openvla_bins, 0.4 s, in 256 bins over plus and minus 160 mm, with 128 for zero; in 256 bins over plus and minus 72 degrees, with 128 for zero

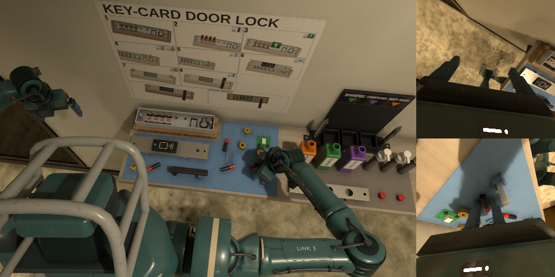R 169 101 1086, -34 19 92, -56 74 -36, 24. L -480 -77 1011, -1 36 93, 99 -13 6, 110. Base. Camera 1034, 0 -44 -90

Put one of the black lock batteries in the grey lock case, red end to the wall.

128 128 128 128 128 128 16 128 128 128 128 128 128 255 128 128 128
